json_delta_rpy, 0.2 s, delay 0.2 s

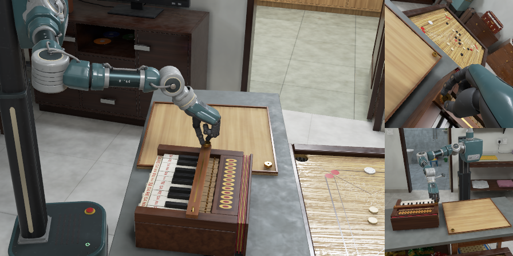R 536 -498 156, 0 -1 -100, 100 -4 0, 0, tips 7 37 124, 25 55 124, 6 45 70, -10 42 62, -21 41 56. Base. Camera 311 -1855 960, 12 86 -49, 99 -12 2

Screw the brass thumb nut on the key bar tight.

{"arm": {"thumb": {"thumb_x": 1.0, "thumb_y": 0.0, "thumb_z": -0.6}, "index": {"index_x": -1.2, "index_y": 0.1, "index_z": -0.4}}, "base": {"forward": -0.1, "left": 0.1, "turn_left": 0.0}}
